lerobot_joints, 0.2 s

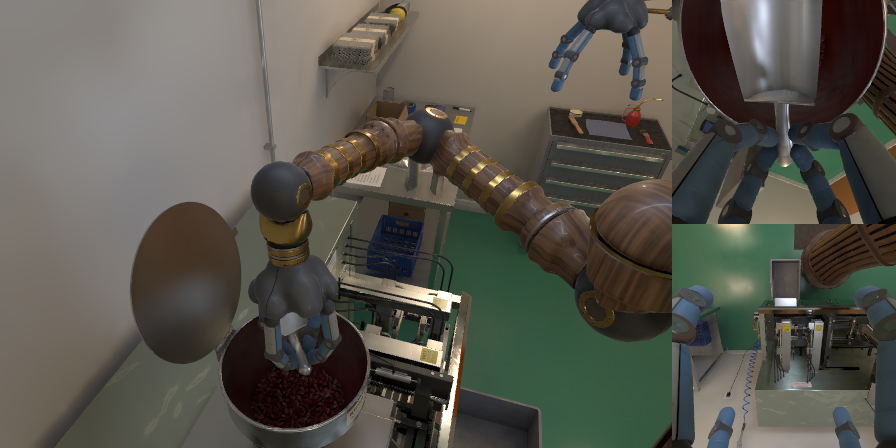R joints 47 112 -54 105 123 -115 -18, 536 -177 601, 0 0 -100, 0 100 0, 195, tips 0 -110 179, 109 0 179, 0 109 179, -109 0 179. L joints -1 96 75 120 -111 -92 3, 311 656 356, -20 4 -98, 55 -82 -14, 18, tips 0 20 176, 17 -4 176, 5 -17 176, -18 5 176. Torso joints 831. Camera -136 817 979, 71 -36 -61, -45 -89 0
{"right_j1.pos": 47.4, "right_j2.pos": 112.1, "right_j3.pos": -54.3, "right_j4.pos": 104.8, "right_j5.pos": 123.5, "right_j6.pos": -115.1, "right_j7.pos": -17.7, "right_grip.pos": 100, "right_thumb_x.pos": 0.0, "right_thumb_y.pos": -109.6, "right_thumb_z.pos": 178.9, "right_index_x.pos": 109.4, "right_index_y.pos": 0.0, "right_index_z.pos": 179.0, "right_middle_x.pos": 0.0, "right_middle_y.pos": 109.4, "right_middle_z.pos": 179.0, "right_ring_x.pos": -109.4, "right_ring_y.pos": 0.0, "right_ring_z.pos": 179.0, "left_j1.pos": -1.2, "left_j2.pos": 96.2, "left_j3.pos": 75.3, "left_j4.pos": 119.7, "left_j5.pos": -111.4, "left_j6.pos": -91.9, "left_j7.pos": 3.2, "left_grip.pos": 9, "left_thumb_x.pos": 0.0, "left_thumb_y.pos": 20.0, "left_thumb_z.pos": 175.8, "left_index_x.pos": 17.3, "left_index_y.pos": -4.4, "left_index_z.pos": 175.8, "left_middle_x.pos": 4.7, "left_middle_y.pos": -17.4, "left_middle_z.pos": 175.9, "left_ring_x.pos": -17.9, "left_ring_y.pos": 5.2, "left_ring_z.pos": 175.5, "t1.pos": 831.3}

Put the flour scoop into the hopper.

{"right_j1.pos": 47.4, "right_j2.pos": 112.2, "right_j3.pos": -54.3, "right_j4.pos": 104.9, "right_j5.pos": 123.5, "right_j6.pos": -115.1, "right_j7.pos": -17.6, "right_grip.pos": 100, "right_thumb_x.pos": 0.0, "right_thumb_y.pos": -109.6, "right_thumb_z.pos": 178.9, "right_index_x.pos": 109.4, "right_index_y.pos": 0.0, "right_index_z.pos": 179.0, "right_middle_x.pos": 0.0, "right_middle_y.pos": 109.4, "right_middle_z.pos": 179.0, "right_ring_x.pos": -109.4, "right_ring_y.pos": 0.0, "right_ring_z.pos": 179.0, "left_j1.pos": -1.1, "left_j2.pos": 95.9, "left_j3.pos": 75.8, "left_j4.pos": 119.8, "left_j5.pos": -110.7, "left_j6.pos": -91.6, "left_j7.pos": 3.1, "left_grip.pos": 1, "left_thumb_x.pos": 2.0, "left_thumb_y.pos": 3.0, "left_thumb_z.pos": 164.8, "left_index_x.pos": -5.6, "left_index_y.pos": 15.6, "left_index_z.pos": 159.7, "left_middle_x.pos": -15.0, "left_middle_y.pos": 3.7, "left_middle_z.pos": 161.8, "left_ring_x.pos": 4.3, "left_ring_y.pos": -15.4, "left_ring_z.pos": 160.3, "t1.pos": 831.2}
